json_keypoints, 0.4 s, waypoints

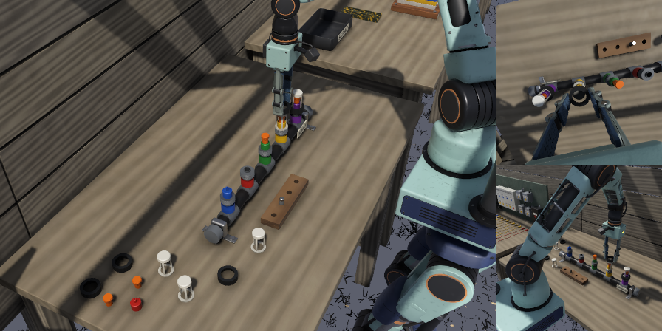R 484 -13 172, 0 0 -100, -16 99 0, 43. Base. Camera -97 1059 1004, 41 -64 -65, -85 -53 -1
{"arm": {"points": [483.9, -13.3, 292.4, 489.1, -44.0, 172.3, 479.2, 18.5, 172.5]}, "base": [0.0, 0.0, 0.000]}

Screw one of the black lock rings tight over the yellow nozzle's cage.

{"arm": {"points": [483.9, -13.5, 260.5, 488.8, -41.9, 140.4, 479.6, 16.1, 140.7]}, "base": [-0.2, -0.1, 0.000]}
